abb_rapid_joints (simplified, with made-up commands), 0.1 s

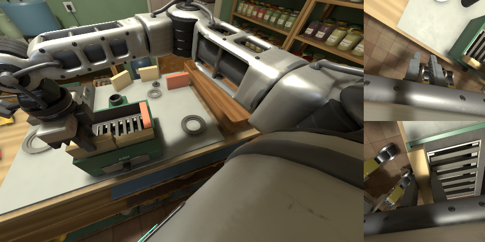R joints 95 11 -91 96 -85 89 -166, 390 28 172, 0 0 -100, 95 -32 0, 24. L joints 124 61 -102 119 -80 89 58, 406 240 288, 26 0 -97, 0 -100 0, 18. Torso joints 404. Base. Head -38 50. Camera 101 -48 472, 50 -40 -77, -62 -78 0
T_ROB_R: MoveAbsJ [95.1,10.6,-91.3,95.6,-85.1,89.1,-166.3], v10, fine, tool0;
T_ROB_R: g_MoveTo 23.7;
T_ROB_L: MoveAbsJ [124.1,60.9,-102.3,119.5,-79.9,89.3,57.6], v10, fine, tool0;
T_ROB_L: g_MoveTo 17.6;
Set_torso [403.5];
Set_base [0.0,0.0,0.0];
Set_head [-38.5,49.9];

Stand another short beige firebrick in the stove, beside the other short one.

T_ROB_R: MoveAbsJ [93.3,10.5,-92.7,95.8,-87.0,87.5,-166.2], v150, fine, tool0;
T_ROB_R: g_MoveTo 0.0;
